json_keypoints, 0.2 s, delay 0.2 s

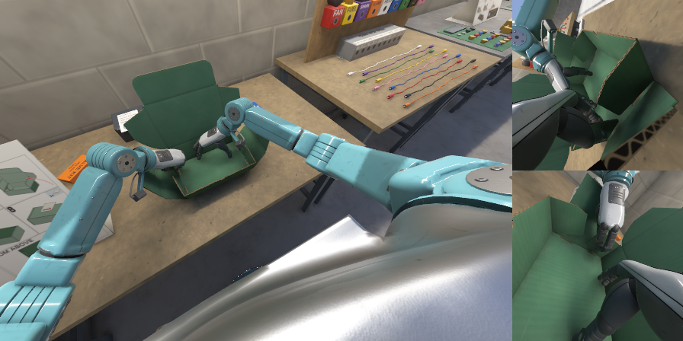R 582 -85 15, 3 2 -100, 44 90 4, 96, tips 14 -11 122, 22 106 124, 4 105 126. L 578 55 42, 44 13 -89, -15 99 8, 0, tips 14 -39 124, 20 -51 125, 4 -53 124. Base. Head -28 56. Camera 145 -33 522, 50 -26 -83, -47 -88 0
{"right": {"points": [578.5, -87.9, 135.2, 556.7, -136.9, 13.2, 608.2, -33.0, 17.5], "thumb": [14.0, -11.3, 121.7], "index": [21.7, 106.2, 124.0], "middle": [4.4, 104.8, 126.0]}, "left": {"points": [525.1, 38.4, 148.1, 576.5, 64.4, 42.3, 579.4, 44.7, 40.8], "thumb": [13.5, -39.5, 123.8], "index": [19.9, -51.4, 125.4], "middle": [4.3, -52.9, 124.2]}, "base": [0.0, 0.0, 0.000], "head": [-0.488, 0.978]}

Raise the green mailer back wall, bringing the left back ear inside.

{"right": {"points": [582.3, -90.8, 115.5, 555.0, -142.1, -4.4, 609.0, -39.4, -4.5], "thumb": [18.6, -7.2, 123.2], "index": [21.2, 104.8, 124.7], "middle": [-1.7, 103.5, 125.4]}, "left": {"points": [529.3, 39.8, 136.1, 578.3, 66.9, 29.5, 581.2, 47.2, 27.7], "thumb": [22.9, -61.3, 115.0], "index": [19.4, -38.0, 119.2], "middle": [4.4, -49.3, 123.1]}, "base": [0.1, 0.0, 0.000]}
